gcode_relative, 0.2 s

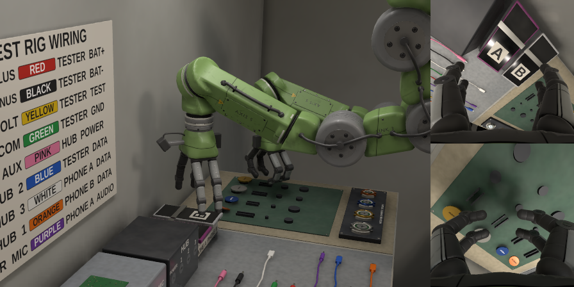R 509 -23 845, -1 -1 -100, -96 28 1, 46, tips 18 -31 131, 18 31 131, -18 31 131, -18 -31 131. L 434 357 932, 1 0 -100, 88 -48 1, 126, tips 18 74 147, 18 -74 147, -18 -74 147, -18 74 147. Base. Camera -363 1279 1412, 61 -74 -29, -77 -64 2

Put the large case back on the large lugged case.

T1 G91 G1 X26.4 Y24.7 Z-3.7 A0.0 B0.1 C11.5 S46.3
